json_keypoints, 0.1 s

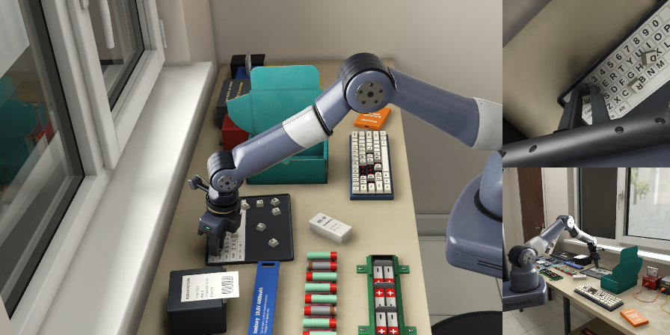R 631 339 22, 22 0 -97, 3 -100 0, 15. Base. Camera -133 1373 1057, 45 -71 -54, -87 -48 -9
{"arm": {"points": [604.0, 339.1, 139.0, 630.3, 356.9, 21.9, 631.3, 322.0, 22.1]}, "base": [0.0, 0.0, 0.000]}

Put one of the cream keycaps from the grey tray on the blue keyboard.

{"arm": {"points": [603.6, 338.4, 146.7, 629.9, 354.6, 29.7, 630.8, 323.0, 29.8]}}
